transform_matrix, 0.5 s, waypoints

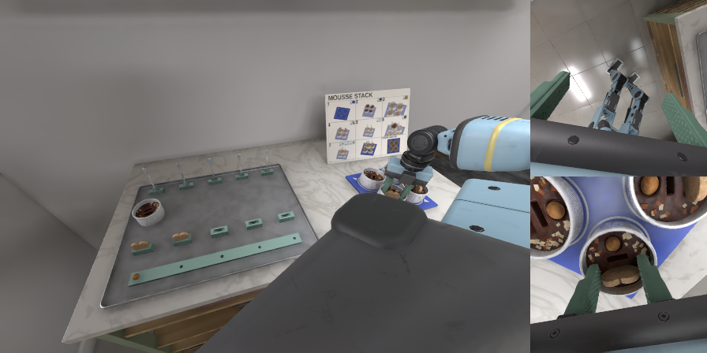R 210 -679 62, 0 -1 -100, -93 -36 0, 44. L 303 332 335, -1 0 -100, 49 -87 -1, 110. Base. Head -39 42. Camera 149 -53 537, 57 -47 -67, -64 -77 0
right matrix: 0.359 -0.933 0.000 0.210 -0.933 -0.359 -0.013 -0.679 0.012 0.004 -1.000 0.062; gripper: 0.044
left matrix: 0.870 0.493 -0.010 0.303 0.493 -0.870 0.002 0.332 -0.007 -0.007 -1.000 0.335; gripper: 0.110
base: 0.000 0.000 0.000
head: -0.689 0.733

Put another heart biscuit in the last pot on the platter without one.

right matrix: 0.367 -0.930 0.002 0.210 -0.930 -0.367 -0.013 -0.679 0.013 0.003 -1.000 0.062; gripper: 0.047
left matrix: 0.872 0.489 -0.010 0.303 0.489 -0.872 0.003 0.332 -0.007 -0.007 -1.000 0.335
